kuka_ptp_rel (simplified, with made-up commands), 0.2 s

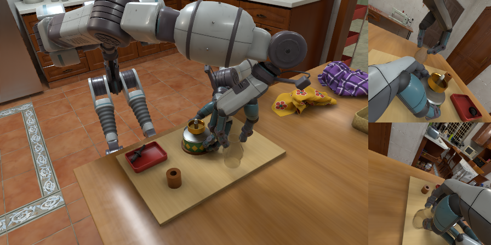R joints 144 -20 -123 42 -64 114 -25, 799 188 943, -1 -2 -100, -25 -97 2, 27, tips 22 33 153, 34 82 155, 9 78 154. L joints 56 67 -32 131 46 -30 94, 658 149 866, 17 -87 -47, -98 -19 -1, 84, tips 22 -7 153, 30 -111 155, 6 -111 154. Torso joints 293. Base. Camera 1278 -120 1388, -77 28 -57, 38 92 -7

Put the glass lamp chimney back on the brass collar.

R: PTP_REL {A1 2.44, A2 0.61, A3 0.99, A4 1.53, A5 -1.03, A6 0.25, A7 -3.33}
R: GRIP(11.8)
R: SET_thumb({thumb_x 0.1, thumb_y 1.4, thumb_z 0.0})
R: SET_index({index_x -0.1, index_y -1.0, index_z -0.3})
R: SET_middle({middle_x 0.1, middle_y -1.3, middle_z -0.3})
L: GRIP(69.0)
